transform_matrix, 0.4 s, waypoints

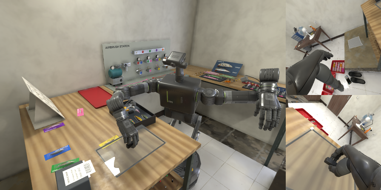R 669 -32 76, 0 0 -100, 29 96 0, 13, tips 15 33 124, 23 61 125, 6 61 125, -9 40 60, -21 39 54. L 351 491 218, 0 0 -100, -98 -17 0, 96, tips 15 12 123, 21 -106 124, 4 -106 125, -13 -107 122, -28 -104 102. Base. Camera 1168 341 625, -78 -48 -41, -52 85 0
right matrix: -0.957 0.290 -0.005 0.669 0.290 0.957 0.002 -0.032 0.005 0.001 -1.000 0.076; gripper: 0.013; thumb: 0.015 0.033 0.124; index: 0.023 0.061 0.125; middle: 0.006 0.061 0.125; ring: -0.009 0.040 0.060; little: -0.021 0.039 0.054
left matrix: 0.173 -0.985 0.001 0.351 -0.985 -0.173 -0.003 0.491 0.003 0.000 -1.000 0.218; gripper: 0.096; thumb: 0.015 0.012 0.123; index: 0.021 -0.106 0.124; middle: 0.004 -0.106 0.125; ring: -0.013 -0.107 0.122; little: -0.028 -0.104 0.102
base: 0.000 0.000 0.000

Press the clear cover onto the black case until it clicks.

right matrix: -0.957 0.291 -0.005 0.669 0.291 0.957 0.002 -0.032 0.006 0.000 -1.000 0.078; gripper: 0.001; thumb: 0.017 0.052 0.116; index: 0.022 0.050 0.121; middle: 0.005 0.051 0.121; ring: -0.010 0.040 0.057; little: -0.021 0.041 0.051
left matrix: 0.173 -0.985 0.001 0.351 -0.985 -0.173 -0.001 0.491 0.002 -0.001 -1.000 0.218
